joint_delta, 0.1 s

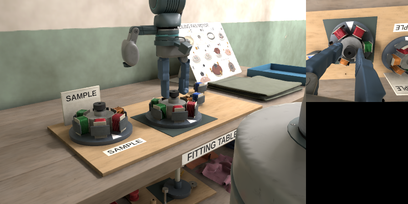R joints 15 37 112 0 32 3, 518 -129 90, -1 0 -100, 31 95 0, 39. Torso joints 250. Camera -17 343 292, 75 -59 -31, -62 -78 -1

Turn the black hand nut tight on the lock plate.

R502493517495492208501
